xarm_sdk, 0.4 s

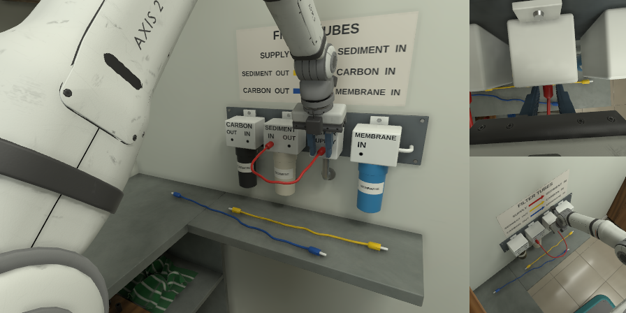R 715 45 233, 31 3 -95, 11 -99 0, 28. Camera 59 -200 483, 74 58 -35, 60 -80 -6
arm.set_servo_cartesian([715.1, 45.0, 232.6, 179.7, -18.1, 6.4])
arm.set_gripper_position(213)

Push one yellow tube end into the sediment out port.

arm.set_servo_cartesian([708.3, 42.9, 240.8, 179.7, -18.0, 6.4])
